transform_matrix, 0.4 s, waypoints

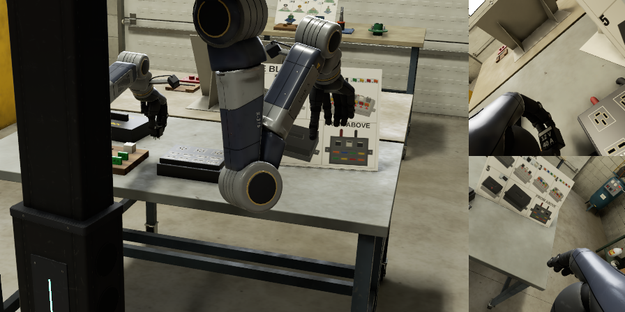R 334 -308 263, 0 0 -100, 100 0 0, 96, tips 15 -12 123, 21 106 124, 4 106 125, -13 107 122, -28 104 102. L 577 257 100, 2 1 -100, -99 -17 -2, 23, tips 15 -28 124, 24 -66 125, 6 -66 125, -10 -42 56, -22 -41 51. Base. Camera -966 -728 680, 85 41 -34, 44 -90 3
right matrix: 0.000 1.000 -0.003 0.334 1.000 0.000 0.001 -0.308 0.001 -0.003 -1.000 0.263; gripper: 0.096; thumb: 0.015 -0.012 0.123; index: 0.021 0.106 0.124; middle: 0.004 0.106 0.125; ring: -0.013 0.107 0.122; little: -0.028 0.104 0.102
left matrix: 0.169 -0.986 0.019 0.577 -0.986 -0.168 0.010 0.257 -0.006 -0.020 -1.000 0.100; gripper: 0.023; thumb: 0.015 -0.028 0.124; index: 0.024 -0.066 0.125; middle: 0.006 -0.066 0.125; ring: -0.010 -0.042 0.056; little: -0.022 -0.041 0.051
base: 0.000 0.000 0.000

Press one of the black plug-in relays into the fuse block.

right matrix: 0.000 1.000 -0.001 0.334 1.000 0.000 0.001 -0.308 0.001 -0.001 -1.000 0.263
left matrix: 0.168 -0.986 0.019 0.596 -0.986 -0.168 0.008 0.160 -0.004 -0.020 -1.000 0.100; gripper: 0.008; thumb: 0.016 -0.046 0.119; index: 0.023 -0.057 0.122; middle: 0.005 -0.058 0.122; ring: -0.010 -0.043 0.056; little: -0.021 -0.041 0.052
